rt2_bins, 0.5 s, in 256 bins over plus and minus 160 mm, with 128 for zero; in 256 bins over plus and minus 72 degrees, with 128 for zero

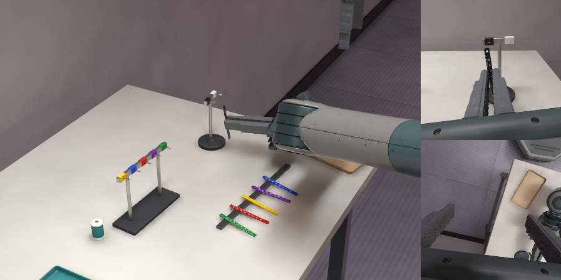R 500 -399 278, 0 0 -100, 0 100 0, 128. L 735 -186 87, 99 1 -12, 2 -99 10, 8. Camera 175 1225 969, 34 -78 -52, -92 -39 -1

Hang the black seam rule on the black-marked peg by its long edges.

0 128 128 128 128 128 128 0 131 128 129 134 125 127 255
